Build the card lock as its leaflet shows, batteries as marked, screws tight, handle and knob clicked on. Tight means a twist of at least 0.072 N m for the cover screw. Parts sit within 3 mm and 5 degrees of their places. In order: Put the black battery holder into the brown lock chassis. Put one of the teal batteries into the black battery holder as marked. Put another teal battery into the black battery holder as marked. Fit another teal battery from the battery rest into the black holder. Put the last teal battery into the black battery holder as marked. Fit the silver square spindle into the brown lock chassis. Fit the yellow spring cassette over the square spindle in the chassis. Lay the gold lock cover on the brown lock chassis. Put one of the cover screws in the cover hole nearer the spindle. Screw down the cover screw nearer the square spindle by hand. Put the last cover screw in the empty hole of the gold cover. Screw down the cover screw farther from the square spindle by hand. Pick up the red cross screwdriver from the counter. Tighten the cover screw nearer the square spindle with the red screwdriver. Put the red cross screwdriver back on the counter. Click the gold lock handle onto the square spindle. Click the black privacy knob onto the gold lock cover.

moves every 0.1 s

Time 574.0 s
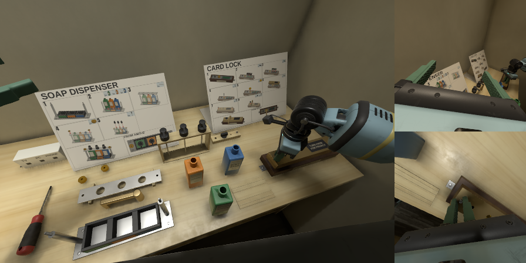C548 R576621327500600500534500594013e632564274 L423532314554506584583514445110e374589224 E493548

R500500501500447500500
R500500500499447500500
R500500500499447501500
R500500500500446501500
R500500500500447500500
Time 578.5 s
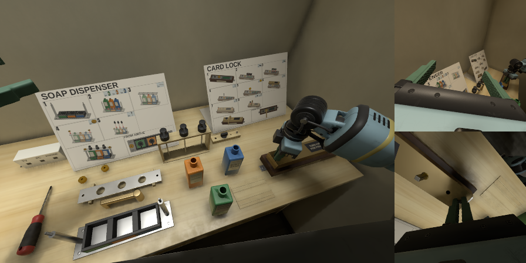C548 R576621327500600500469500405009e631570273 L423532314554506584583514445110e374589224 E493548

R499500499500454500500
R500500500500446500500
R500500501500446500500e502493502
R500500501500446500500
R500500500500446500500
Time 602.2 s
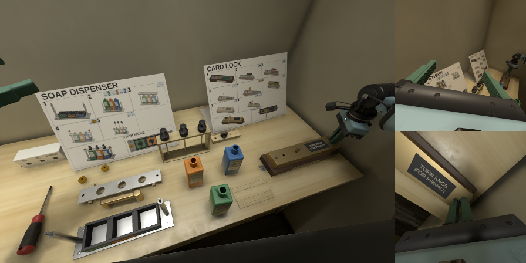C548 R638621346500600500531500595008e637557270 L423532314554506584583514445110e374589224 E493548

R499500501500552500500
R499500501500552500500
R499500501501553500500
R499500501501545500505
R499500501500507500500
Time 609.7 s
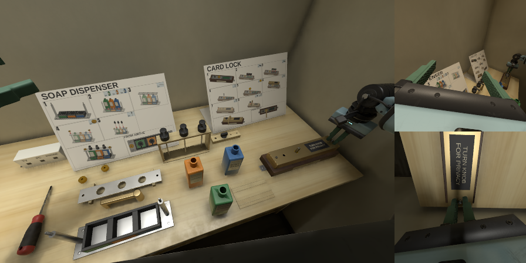C548 R638621347500600500447500585013e637557270 L423532314554506584583514445110e374589224 E493548

R500500500500448500500
R501500500500448500500
R501500500500455500497
R500500500500492500497
R500500500500532500497
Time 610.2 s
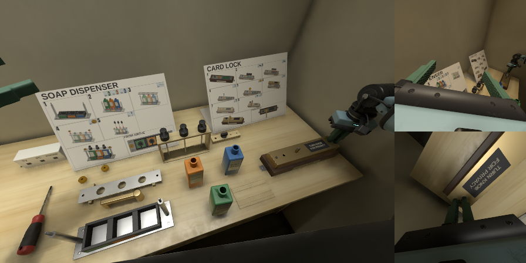C548 R638621347500600500407500538008e637556270 L423532314554506584583514445110e374589224 E493548

R500500500500549500500
R499500500500553500500
R499500500500552500500
R499500500500552500497
R499500500500552500500e500498502
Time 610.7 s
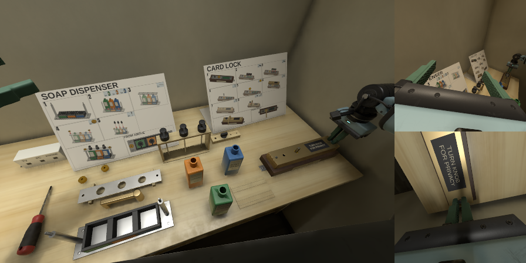C548 R638621346500600500482500598008e637557270 L423532314554506584583514445110e374589224 E493548

R499500500500552500500
R499500500500552500500
R499500500500552500500
R499500501500552500500
R499499501500552500500
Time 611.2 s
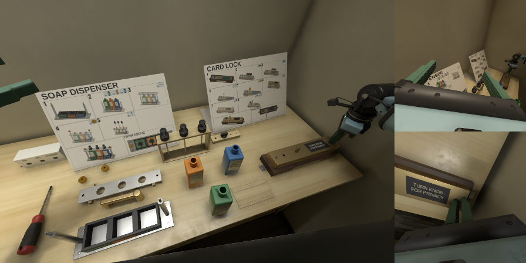C548 R638621346500600500573500568008e637557270 L423532314554506584583514445110e374589224 E493548

R499499501501552500500
R499499501501548500500
R499499501500530500500
R500499501500510500500
hold
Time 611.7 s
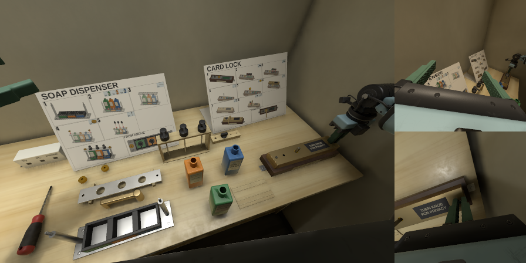C548 R638621346500600500598500518008e637558270 L423532314554506584583514445110e374589224 E493548

hold
R500499501501478500505
R500499501501455500500
R499499501500447500500
R499499501500448500500e500496502
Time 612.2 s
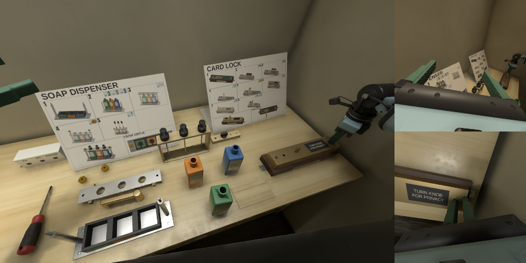C548 R637621347500600500568500573013e637557270 L423532314554506584583514445110e374589224 E493548

R500500500500448500500
R501500500500448500500
R501501500500448501500
R500500500500448501500
R500500499500448500500
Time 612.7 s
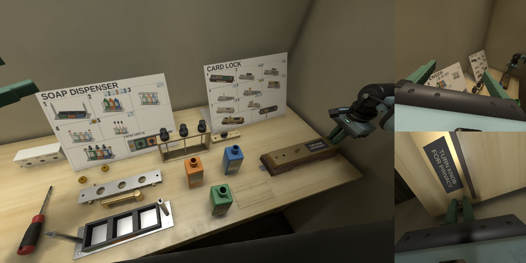C548 R638621347499600500475499597013e637557270 L423532314554506584583514445110e374589224 E493548

R500500500500448499500
R500500500500448500500
R500500500500448500500
R501500500500448500500
R500500500500455500497
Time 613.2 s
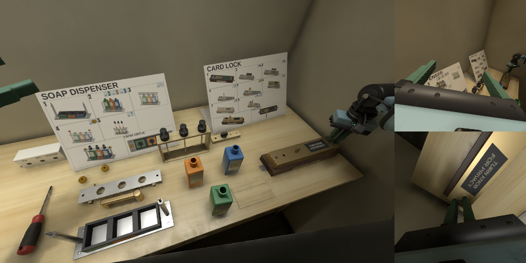C548 R638621347500600500406500533013e637557270 L423532314554506584583514445110e374589224 E493548

R499500500500492500497
R500500500500532500497
R500500500500550500500e500498502
R500500500500553500500
R500500500500553500500
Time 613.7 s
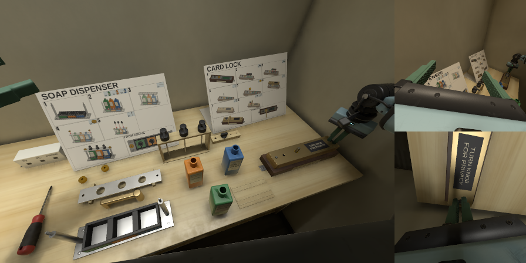C548 R638621347500600500445500583008e637556270 L423532314554506584583514445110e374589224 E493548

R499500500500552500500
R499500500500553500500
R499500500500553500500
R499500500500553500500
R499500501500552500500
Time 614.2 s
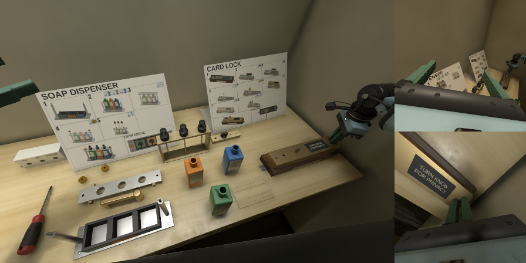C548 R638621346500600500542500591008e637557270 L423532314554506584583514445110e374589224 E493548

R499500501500552500500
R499500501500552500500e500498500
R499500501500553500500
R500500501501544500505
R500500501501507500500
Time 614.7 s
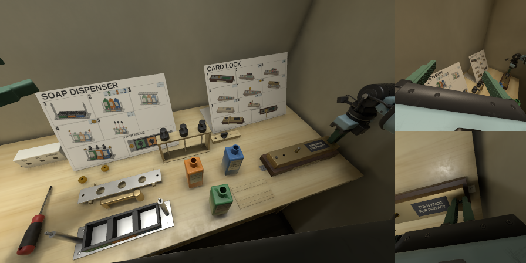C548 R638621347500600500596500527013e637557270 L423532314554506584583514445110e374589224 E493548

R500500500500469500500
R500500500500451500500
R500500500500447500500
R500500500500447500500
R500500500500447500500
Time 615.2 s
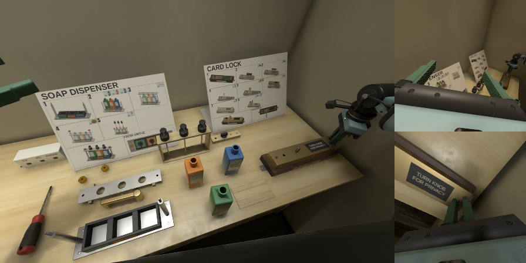C548 R638621346500600500545500589013e637557270 L423532314554506584583514445110e374589224 E493548

R500500500500447500500
R500500500500447500500
R500500500500448500500
R501500500500448500500
R501500500500448500500e500497502
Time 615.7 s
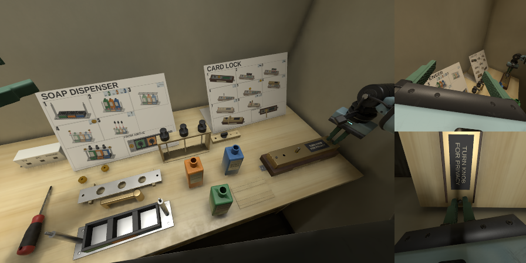C548 R638621346500600500440500580013e637557270 L423532314554506584583514445110e374589224 E493548

R500500500500448500500
R500500500500448500500
R500500500500454500497
R500500500500491500500
R500500500499532500497
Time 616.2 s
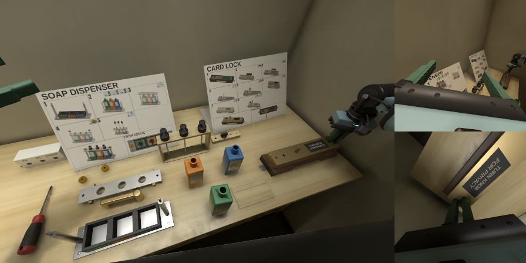C548 R638621347500600501408500538009e637556270 L423532314554506584583514445110e374589224 E493548

R500500500499550500497
R499500500500552500500
R499500500500553500500
R499500500500552500500
R499500500500553500500e501497500
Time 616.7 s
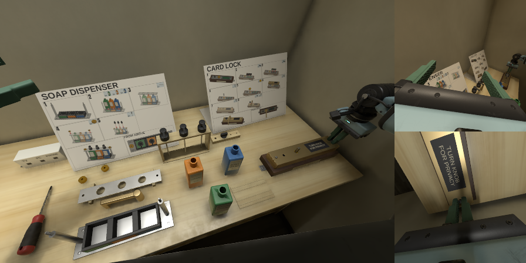C548 R638621347500600500482500598008e637557270 L423532314554506584583514445110e374589224 E493548

R499500500500552500500
R499500500500553500500
R499500500500553500500
R499500501500552500500
R499500501501553500500
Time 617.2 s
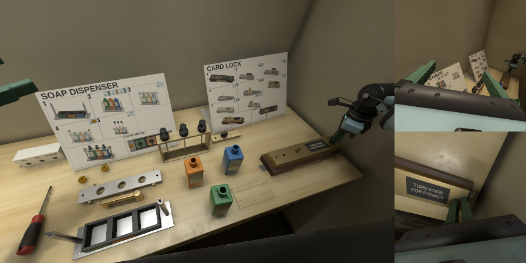C548 R638621346500600500574500567008e637557270 L423532314554506584583514445110e373588224 E493548

R499500501501552500500
R499500501500549500500
R499500501500530500500
hold
hold
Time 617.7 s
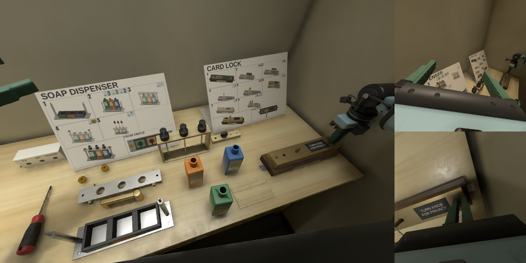C548 R638621346500600500599500517008e637557270 L423532314554506584583514445110e373588224 E493548

hold
R500500501500478500505
R500500501500455500500
R500500501500447500500
R500500500500447501500
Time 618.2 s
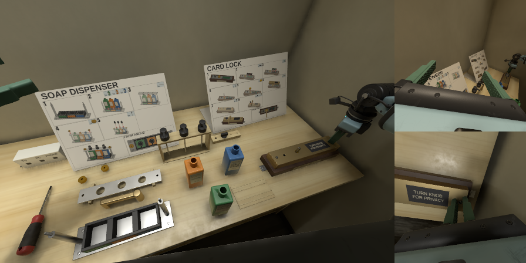C548 R638621346500600500576500565013e637557270 L423532314554506584583514445110e374589224 E493548

R500500500500448501500
R500500500501447500500e501497500
R500500500501448500500
R500500500500447500500
R501501499500448500500
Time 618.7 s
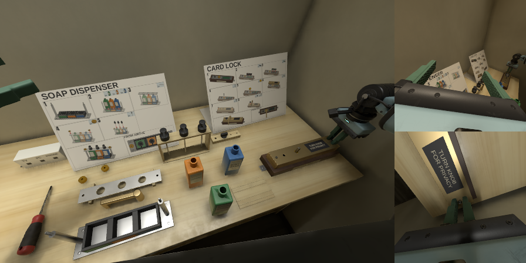C548 R638621347500600500476500597013e637557270 L423532314554506584583514445110e374589224 E493548

R500500500500447500500
R500499500500448500500
R500500500500448500500
R501500500500447500500
R500500500500455500497
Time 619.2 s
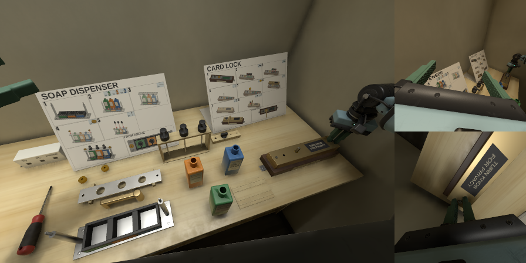C548 R638621346499600500406499533013e637557270 L423532314554506584583514445110e374589224 E493548

R500500500500491500500
R500500500500528500497e500498502
R500500500500545500500
R500500500500547500500
R500500500500548500500
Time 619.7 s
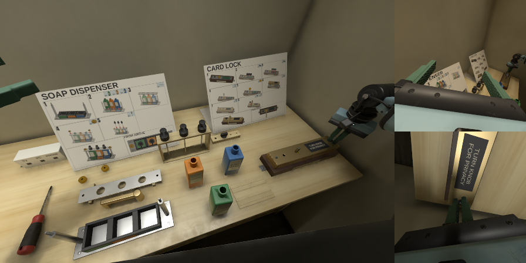C548 R638621347500600500432499573008e637556270 L423532314554506584583514445110e374589224 E493548

R500500500500548500500
R499500500500547500500
R499500500500548500500
R499500500500548500500
R499500500500548500500
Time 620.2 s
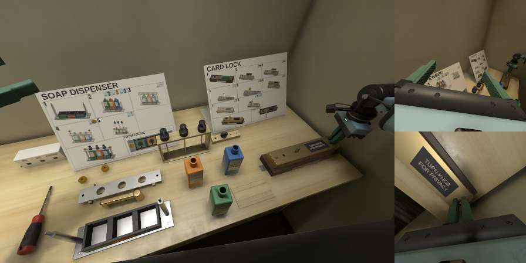C548 R638622346500600500526500596008e637557270 L423532314554506584583514445110e374589224 E493548

R499500500500547500500e500498501
R500500501500547500500
R500500501500547501500
R500500501500547500500
R499500501500548500500
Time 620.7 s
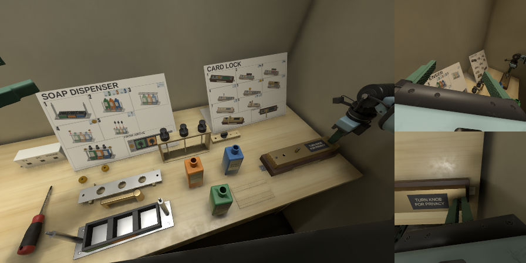C548 R638622346500600500592500539008e637557270 L423532314554506584583514445110e374589224 E493548

R499500501500541500505
R500500501501507500500
R500500500501470500500
R500500499500455500500
R500500500500452500500
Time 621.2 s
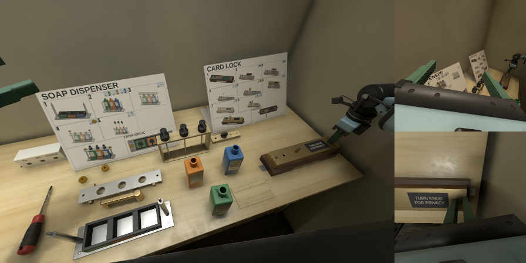C548 R638622347499600500580500559013e637557270 L423532314554506584583514445110e374589224 E493548

R501500500500452500500
R500500500500452500500
R500500500500452500500
R500500500500453500500e501495500
R500500500500453500500
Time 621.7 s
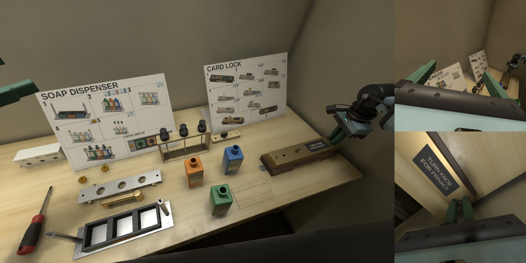C548 R638621346500600500501500600013e637556270 L423532314554506584583514445110e374589224 E493548

R500499500500453500500
R501499500500453500500
R501500500500452500500
R500501500500452500500
R500500500500452500500
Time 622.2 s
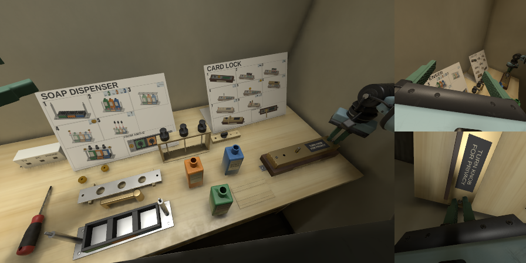C548 R638621346500600500422500562013e637556270 L423532314554506584583514445110e374589224 E493548

R500500500500453500500
R500500500500459500497
R500500500500493500497
R500500500500529500497
R500500500500545500500
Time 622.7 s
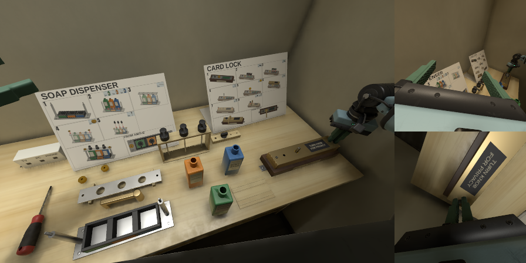C548 R638621346500600500414500552008e637556270 L423532314554506584583514445110e374589224 E493548

R500500500500548500500
R499500500500548500500
R499500500500548500500
R499500500500548500500
R499500500500547500500e500497501
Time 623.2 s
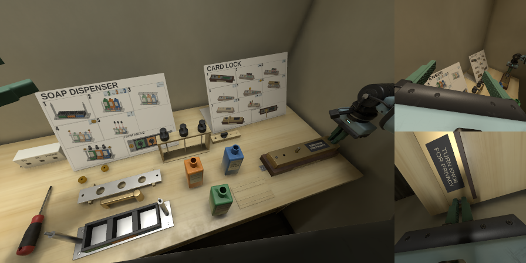C548 R638621346500600500490500599008e637557270 L423532314554506584583514445110e374589224 E493548

R499500500500547500500
R499500500500547501500
R499500500500547501500
R499500501500548500500
R499500501500548500500
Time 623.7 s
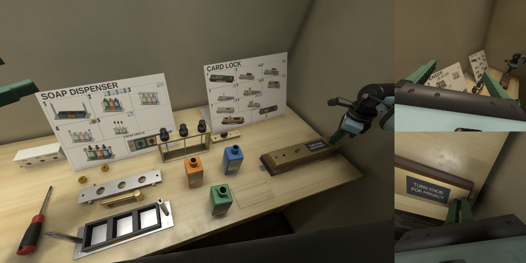C548 R638621346500600500572500569008e637557270 L423532314554506584583514445110e374589224 E493548

R499500501500548500500
R500500501500547500500
R500500501500544500500
R500500501501528500500
hold
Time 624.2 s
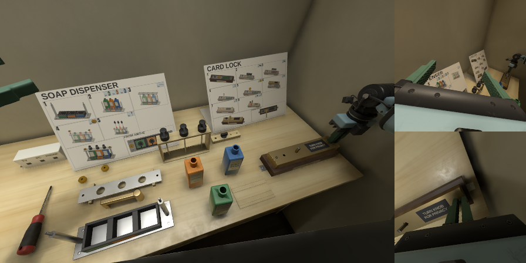C548 R638621346499600500600501506008e637557270 L423532314554506584583514445110e374589224 E493548

R500500501500501500500
hold
hold
R500500501501477500505
R500500501501455500500
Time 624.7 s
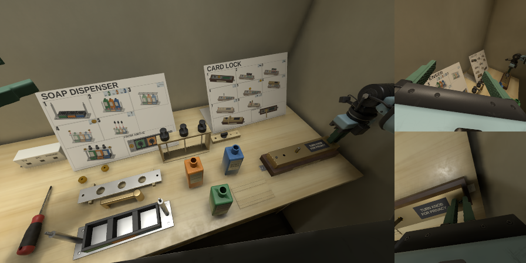C548 R638621347499600500596501529013e637557270 L423532314554506584583514445110e374589224 E493548

R500500500500448500500
R500500500500447500500
R500500500500448500500e500497500
R500500500500447500500
R501500500500448500500
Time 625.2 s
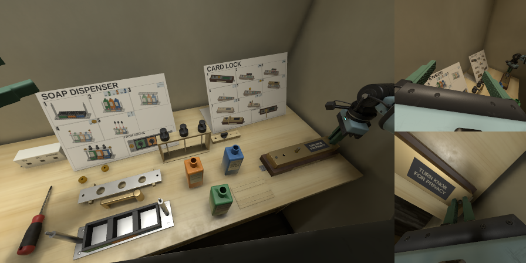C548 R638621347500600500527500596013e637557270 L423532314554506584583514445110e374589224 E493548

R500500500500447500500
R500500500500447500500
R500500500500448500500
R500500500500448500500
R500500500500448500500
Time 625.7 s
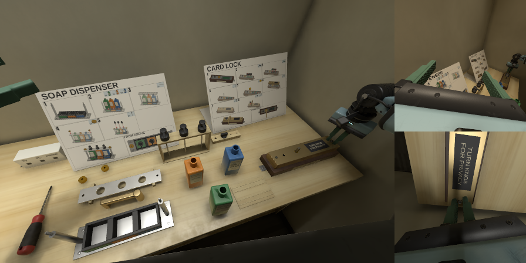C548 R638621347500600500433500574013e637557270 L423532314554506584583514445110e374589224 E493548

R500500500500448500500
R500500500500455500497
R500500500500493500500
R500500500500531500497e501496499
R500500500500549500500
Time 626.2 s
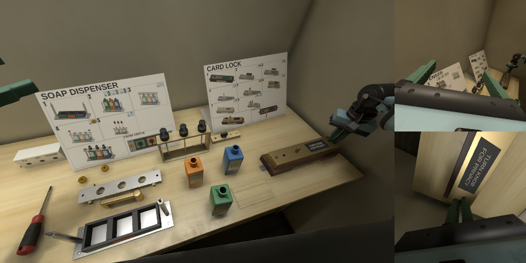C548 R638621346500600500423500564008e637556270 L423532314554506584583514445110e374589224 E493548

R500500500500552500500
R500500500500553500500
R499500500500553500500
R499500500500552500500
R499500500500553500500
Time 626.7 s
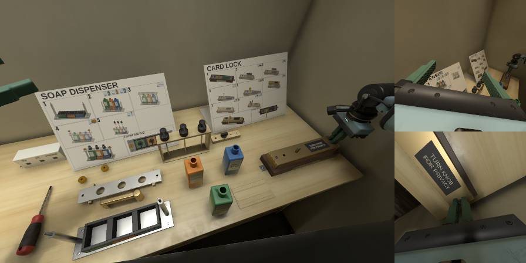C548 R638621346500600500513500599008e637556270 L423532314554506584583514445110e373588224 E493548

R499500500500552500500
R499500501500552500500
R499500501500552500500
R499500501501552500500
R500499501501552500500
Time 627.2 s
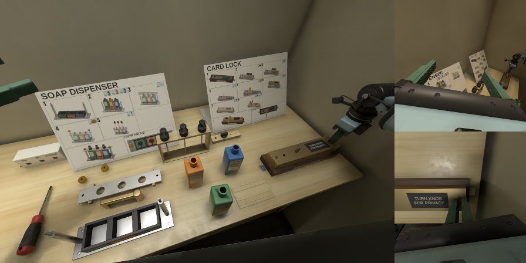C548 R638621346500600500591500542008e637557270 L423532314554506584583514445110e374589224 E493548

R500499501500544500505
R500499501500508500500e500496500
R500500500501468500500
R500500500501451500500
R500501499500448500500
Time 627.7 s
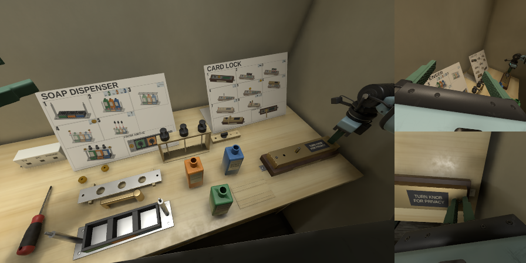C548 R638621347500600501576500565013e637556270 L423532314554506584583514445110e374589224 E493548

R500500500500448500500
R500500500500448500500
R501500500500448500500
R501500500500447500500
R500500500500447500500
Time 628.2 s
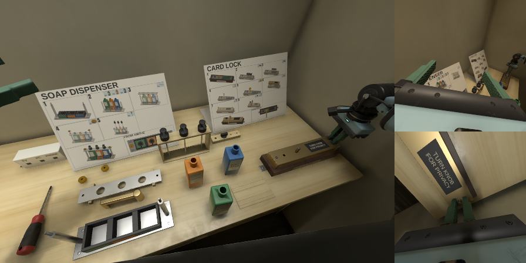C548 R638621347500600501486499599013e637557270 L423532314554506584583514445110e374589224 E493548

R500500500500448500500
R500500500500448500500
R500500500500447500500
R500500500500447500500
R500500500500455500497
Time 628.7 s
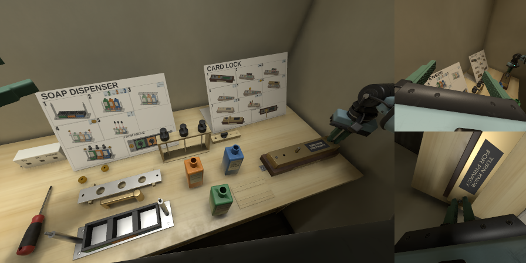C548 R638621346499600501410499543013e637557270 L423532314554506584583514445110e374589224 E493548

R500500500500492500497e500496501
R500500500500532500497
R500500500500550500497
R499500500500552500500
R499500500499553500500
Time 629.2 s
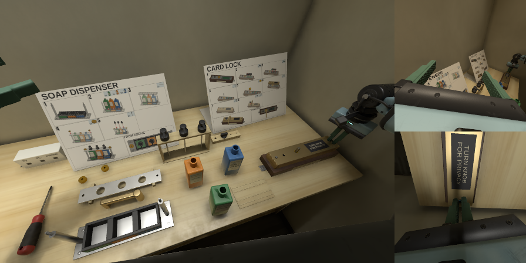C548 R638622347500600501454499589008e637556270 L423532314554506584583514445110e374589224 E493548

R499500500499553500500
R499500500500553500500
R499500500500552500500
R499500500500552500500
R499500501500553500500
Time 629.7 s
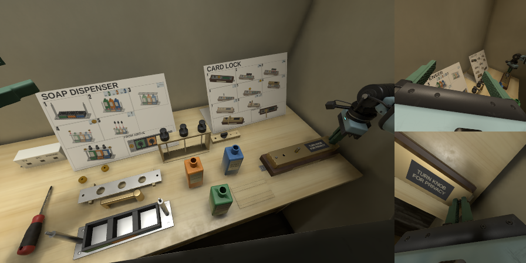C548 R638622346500600500551500586008e637557270 L423532314554506584583514445110e374589224 E493548

R499500501500552500500
R499500501500552500500
R499499501501552500500e501498501
R499499501501549500500
R500499501500531500500
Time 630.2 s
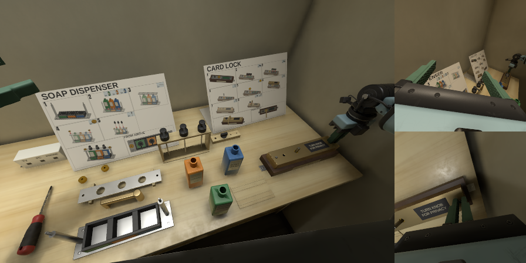C548 R638622346500600500599500510008e637557270 L423532314554506584583514445110e374589224 E493548

R500499501500511500500
hold
hold
R500499501501477500505
R500499501501455500500
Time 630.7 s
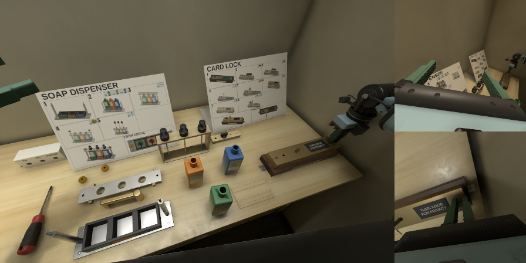C548 R638621346500600500598500519012e637557270 L423532314554506584583514445110e374589224 E493548

R500500500500447500500
R500501500500448500500
R500500500500448500500
R500500500500448500500
R501500500500448500500
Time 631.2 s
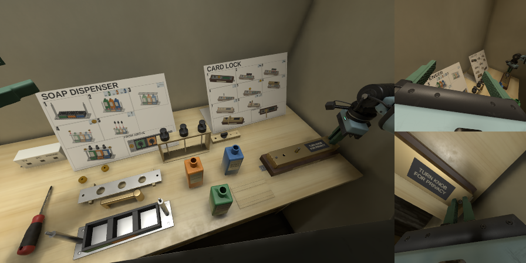C548 R638621347500600500527500596013e637557270 L423532314554506584583514445110e374589224 E493548

R501500500500447500500
R500500500500447500500
R500500500500447500500e501496500
R500500500500448500500
R500499500500448500500
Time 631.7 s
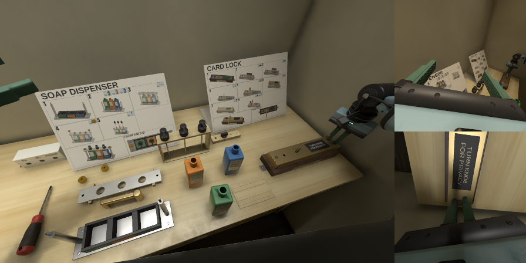C548 R638621347500600501433499574013e637556270 L423532314554506584583514445110e374589224 E493548

R500500500500447500500
R500501500500455500497
R500500500500492500500
R500500500500532500497
R500500500500550500500
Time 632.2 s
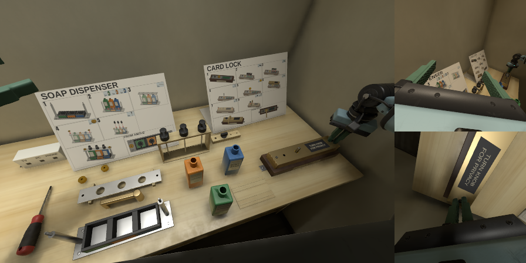C548 R638621346500600501423499564008e637556270 L423532314554506584583514445110e374589224 E493548

R499500500500552500500
R499500500500553500500
R499500500500553500500
R499500500500552501500
R499500500500552501500e500497501
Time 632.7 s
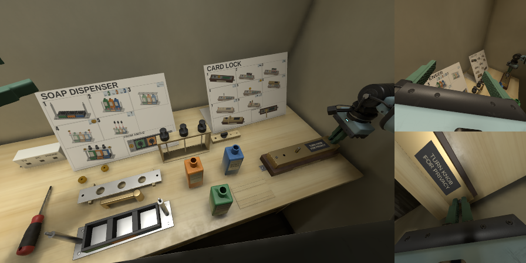C548 R638621346500600500514500599008e637557270 L423532314554506584583514445110e374589224 E493548

R499500500500552500500
R499500501500552500500
R499500501500552500500
R499500501500553500500
R499500501500552500500
